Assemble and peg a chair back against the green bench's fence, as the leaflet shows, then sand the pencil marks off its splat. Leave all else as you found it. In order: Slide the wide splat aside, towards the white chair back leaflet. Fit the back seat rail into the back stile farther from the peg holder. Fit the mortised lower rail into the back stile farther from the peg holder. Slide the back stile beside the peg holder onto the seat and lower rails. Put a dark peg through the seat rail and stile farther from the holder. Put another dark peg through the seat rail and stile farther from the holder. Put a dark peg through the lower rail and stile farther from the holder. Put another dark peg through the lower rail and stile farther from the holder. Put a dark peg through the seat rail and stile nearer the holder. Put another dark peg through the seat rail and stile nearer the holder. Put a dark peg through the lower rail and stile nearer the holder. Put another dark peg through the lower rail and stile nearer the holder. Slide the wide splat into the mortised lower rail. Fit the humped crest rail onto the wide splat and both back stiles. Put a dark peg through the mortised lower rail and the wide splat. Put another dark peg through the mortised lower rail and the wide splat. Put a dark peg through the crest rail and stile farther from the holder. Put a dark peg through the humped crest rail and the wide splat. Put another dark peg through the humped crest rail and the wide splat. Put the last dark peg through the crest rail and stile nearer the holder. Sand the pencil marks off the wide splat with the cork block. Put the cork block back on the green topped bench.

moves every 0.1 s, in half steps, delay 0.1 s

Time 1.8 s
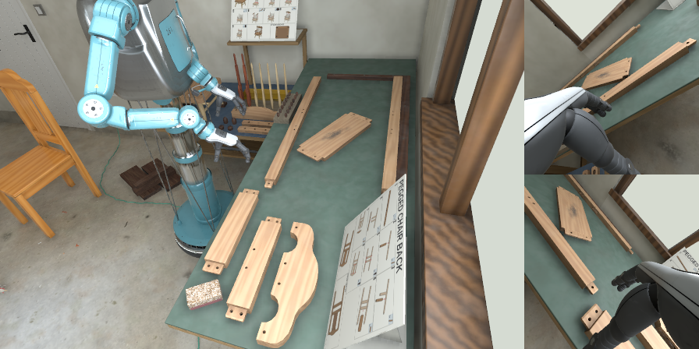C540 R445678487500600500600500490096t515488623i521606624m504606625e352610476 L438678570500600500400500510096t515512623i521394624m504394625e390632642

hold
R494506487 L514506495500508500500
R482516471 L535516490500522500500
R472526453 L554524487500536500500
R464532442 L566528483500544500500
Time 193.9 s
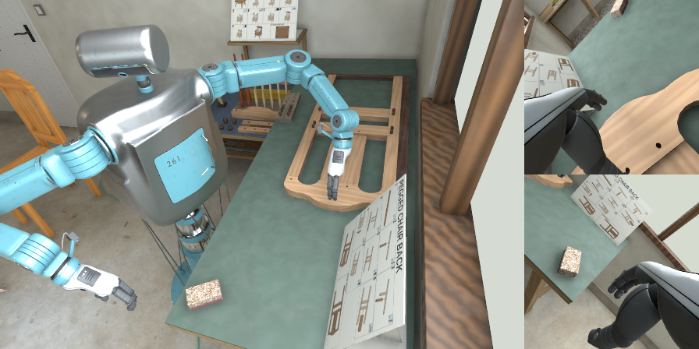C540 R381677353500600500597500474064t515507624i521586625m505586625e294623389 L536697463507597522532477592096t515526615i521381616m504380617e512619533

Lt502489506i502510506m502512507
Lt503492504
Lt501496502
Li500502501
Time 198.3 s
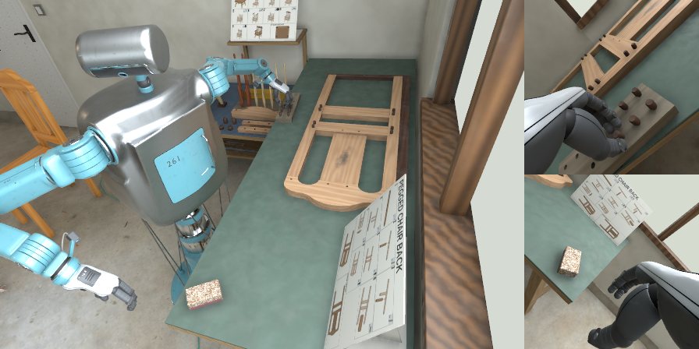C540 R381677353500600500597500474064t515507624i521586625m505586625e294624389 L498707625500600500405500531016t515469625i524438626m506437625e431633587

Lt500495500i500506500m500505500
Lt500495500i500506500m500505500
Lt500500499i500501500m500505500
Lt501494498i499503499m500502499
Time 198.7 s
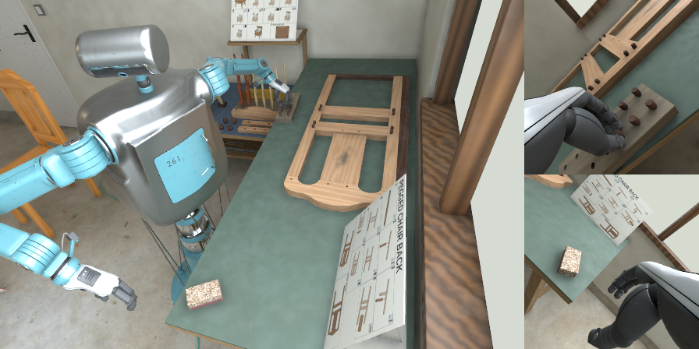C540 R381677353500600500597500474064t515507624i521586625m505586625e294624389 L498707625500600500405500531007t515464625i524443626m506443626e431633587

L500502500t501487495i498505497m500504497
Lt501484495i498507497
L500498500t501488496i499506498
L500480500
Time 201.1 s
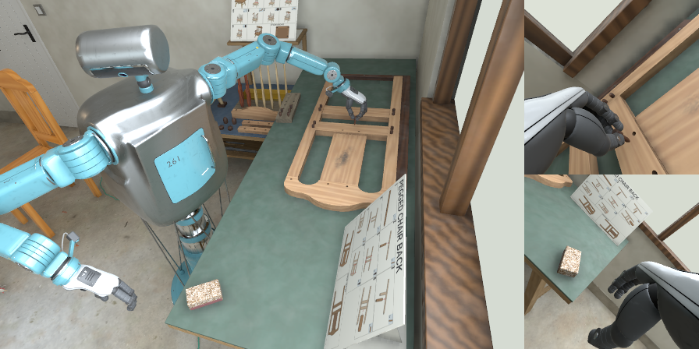C540 R381677353500600500597500474064t515507624i521586625m505586625e294624389 L574694557499600500404499527003t516462624i524444625m506443625e487615572

L507508495
hold
hold
L502508503
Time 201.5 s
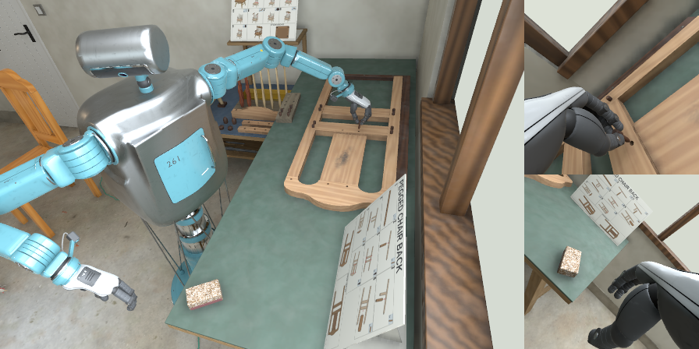C540 R381677353500600500597500474064t515507624i521586625m505586625e294624389 L577697554500600500404500526003t516462624i524444625m506443625e491617569

L502516503
L502520503
L501522502
L500524500
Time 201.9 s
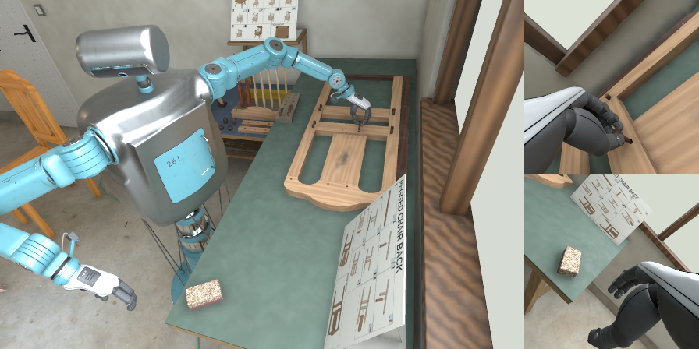C540 R381677353500600500597500474064t515507624i521586625m505586625e294624390 L578700555500600500404500526003t516462624i524444625m506443625e492618568

L498526501
L498528501t500487496
L497528500
L500518500
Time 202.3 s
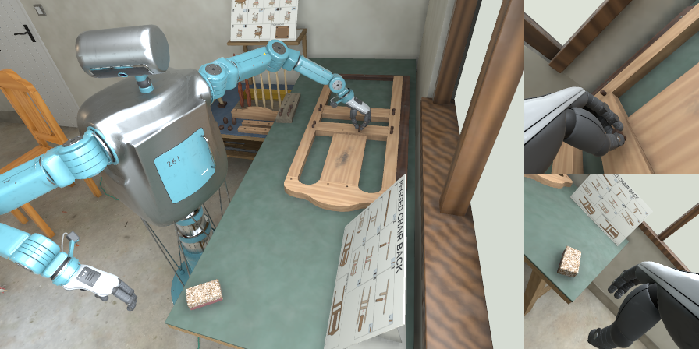C540 R381677353500600500597500474064t515507624i521586625m505586625e294624390 L577705555500600500404500526003t516462624i524444625m506444625e494620566

hold
hold
hold
Lt500493498i499504499m500503499
Lt500499500i500499500m500500501
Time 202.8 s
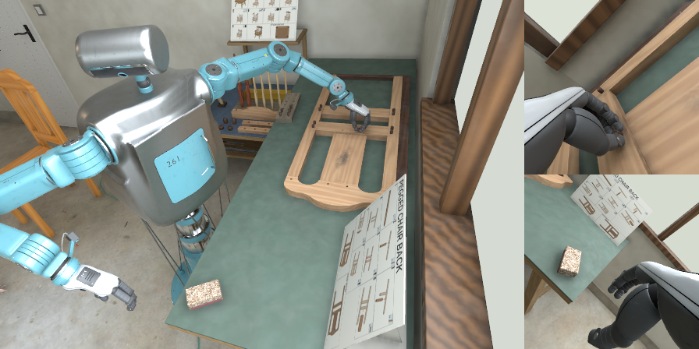C540 R381677353500600500597500474064t515507624i521586625m505586625e294624390 L577707555500600500404500526003t515462624i524445625m506444625e494621565

Lt500501500m500499500
Lt500501500i500498500m500498500
Lt500502500i500498500m500497500
Lt500502500i500497500m500496500
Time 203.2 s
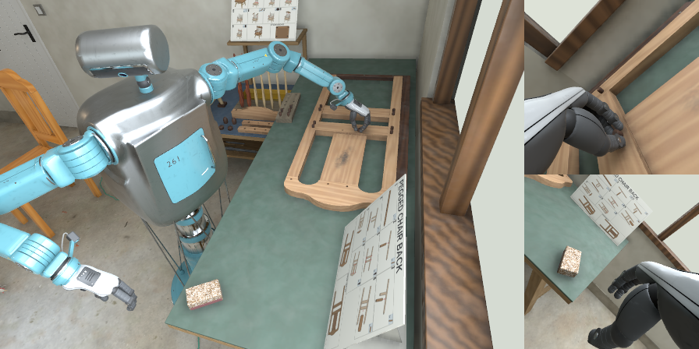C540 R381677353500600500597500474064t515507624i521586625m505586625e294624390 L577707555500600500404500526007t515465625i524443625m506443625e494621565

Lt500506500i500493500m500493500
Lt500507499m500495500
Lt500508499
hold
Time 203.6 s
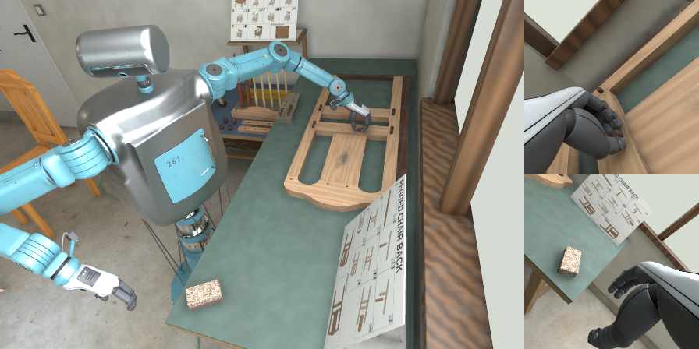C540 R381677353500600500597500474064t515507624i521586625m505586625e294624390 L577707555500600500404500526017t515469624i524437625m506437625e494621565

L498484501t500501500i499500500
L497454502t500498501
L479444519500498500500
L448460551
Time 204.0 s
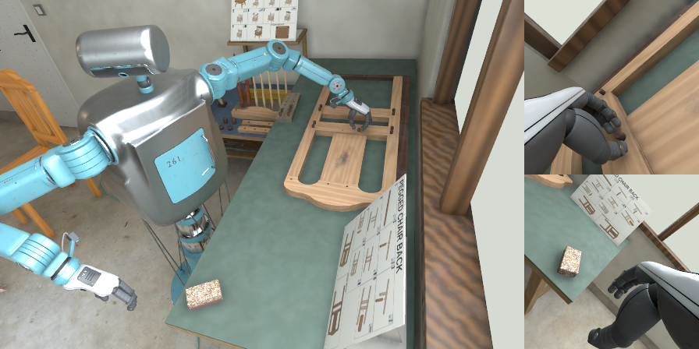C540 R382677353500600500597500474064t515507624i521586625m505586625e294624390 L577703555500600500404500526022t515473624i524436625m506436625e493619567

L422480574500498500500t500499500
L410492585
L407498587500498500500e418486550
L407500587
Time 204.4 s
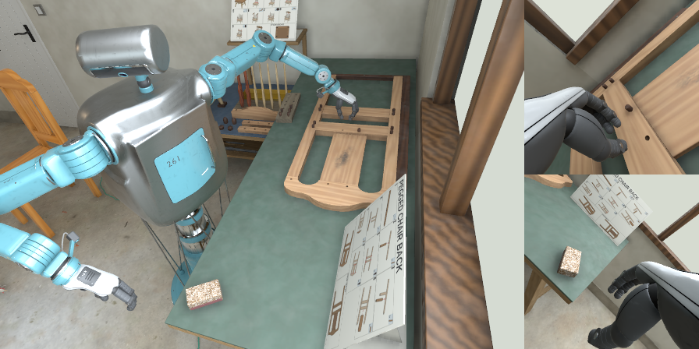C540 R381677353500600500597500474064t515507624i521586625m505586625e294624390 L563697569500600501403500525020t515471625i523436625m506436625e479612578

L407502587498498501500
L407500587500498503500
L407500587500498503500
L407500587
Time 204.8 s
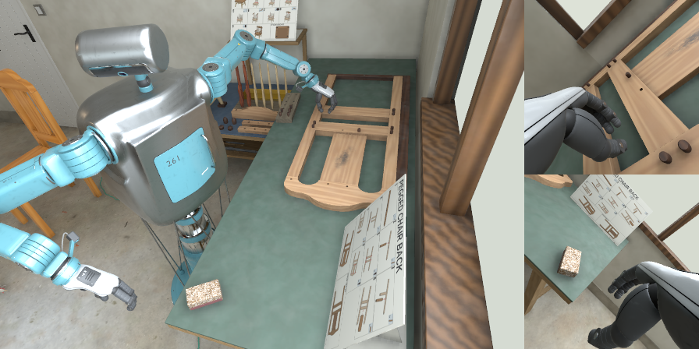C540 R381677353500600500597500474064t515507624i521586625m505586625e294623389 L543697588500600500403500523020t515471625i523436625m506436625e460613587

L407498590500498500500
L407498590
L409500586500498500500
L414500582500496500500e449516497
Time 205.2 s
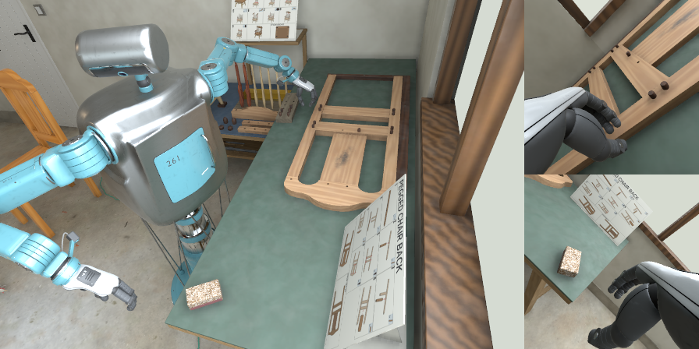C540 R381677353500600500597500474064t515507624i521586625m505586625e294623389 L523697607500600500402500522020t515471625i523436625m506436625e441618590

L429508569e472518498
L451524549
L472530527
hold
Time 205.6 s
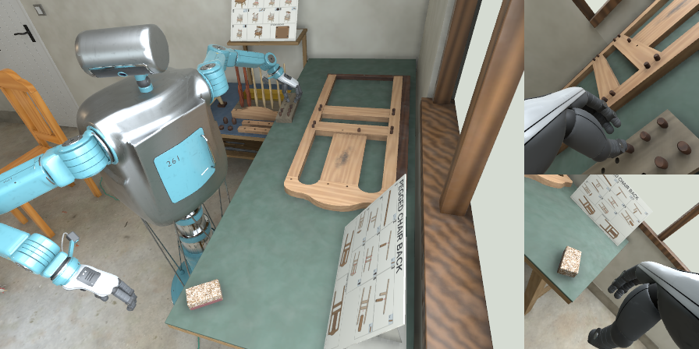C540 R381677353500600500597500474064t515507624i521586625m505586625e294623389 L508699621501600500402501521020t515471625i523436625m506436625e434624589

L497504502
hold
hold
L502510499
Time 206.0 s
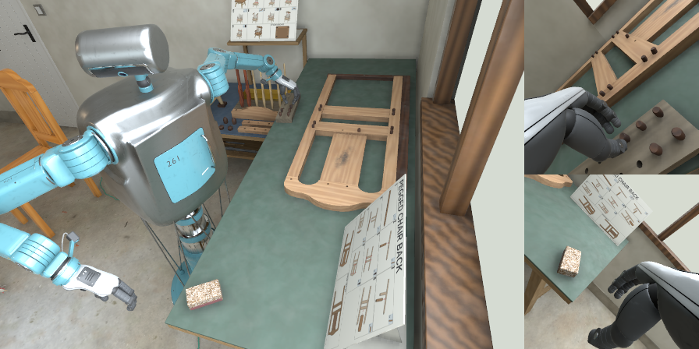C540 R381677353500600500597500474064t515507624i521586625m505586625e294623389 L507702623500600500402500521020t515471625i523436625m506436625e434626589

L502520499
L502524499
L502522499t500497500i500503500m500502500
L502514499t500495500i500505500m500504500
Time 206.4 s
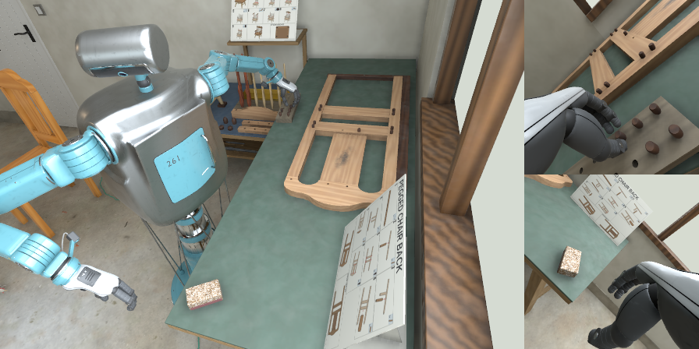C540 R381677353500600500597500474064t515507624i521586625m505586625e294623389 L507706623500600500402500521020t515471625i523436625m506436625e435628588

Lt500495500m500504500
Lt500495500i500505500m500505500
L500500500t500495500i500505500m500505500
Lt500495500i500505500
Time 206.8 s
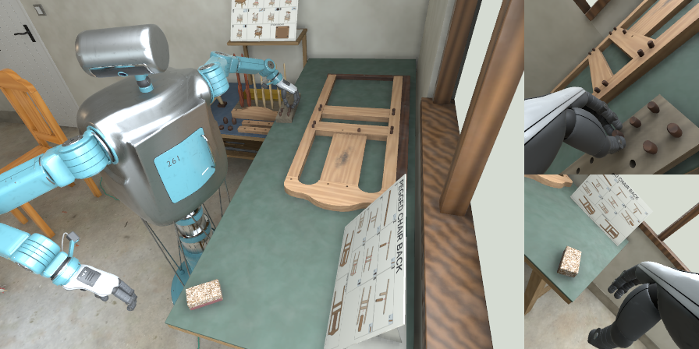C540 R381677353500600500597500474064t515507624i521586625m505586625e294623389 L507707623500600500402500521009t515465625i524442626m506441625e435629588

Lt500500499i500506500m501500500
Lt500495498i500502499m500501499
Lt501489496i499504498m500504498
Lt501487496m500506498
